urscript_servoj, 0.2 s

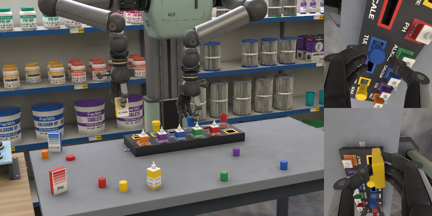R joints 89 78 -110 134 -75 -14 -39, 315 -348 176, 1 0 -100, -100 -5 -1, 11, tips 0 -15 143, 23 14 146, 0 14 146, -23 14 146. L joints 82 -2 -112 98 -69 -10 24, 350 -72 103, 0 -1 -100, 97 25 0, 41, tips 0 30 145, 23 -27 146, 0 -29 147, -23 -27 146. Torso joints 915. Base. Camera 2028 -773 608, -91 32 -25, 33 94 -3
servoj([1.5580, 1.3561, -1.9133, 2.3309, -1.3101, -0.2444, -0.6801]) # right
rq_move(233) # right
set_thumb([0.000, -0.015, 0.143]) # right
set_index([0.023, 0.014, 0.146]) # right
set_middle([0.000, 0.014, 0.146]) # right
set_ring([-0.023, 0.014, 0.146]) # right
servoj([1.4267, -0.0398, -1.9538, 1.7052, -1.2007, -0.1830, 0.4126]) # left
rq_move(172) # left
set_thumb([0.000, 0.030, 0.145]) # left
set_index([0.023, -0.027, 0.146]) # left
set_middle([0.000, -0.029, 0.147]) # left
set_ring([-0.023, -0.027, 0.146]) # left
set_torso([0.915])
set_base([0.000, 0.000, 0.0000])

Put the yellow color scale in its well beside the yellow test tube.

servoj([1.5170, 1.1717, -1.9189, 2.2807, -1.2755, -0.2700, -0.5071]) # right
rq_move(255) # right
set_thumb([0.000, 0.023, 0.117]) # right
set_index([0.023, -0.009, 0.135]) # right
set_middle([0.000, -0.008, 0.135]) # right
set_ring([-0.023, -0.009, 0.135]) # right
servoj([1.4450, -0.0361, -1.9347, 1.7335, -1.2227, -0.1729, 0.4358]) # left
rq_move(175) # left
set_thumb([0.000, 0.028, 0.145]) # left
set_index([0.023, -0.027, 0.147]) # left
set_middle([0.000, -0.028, 0.147]) # left
set_torso([0.914])
set_base([0.000, 0.000, 0.0002])
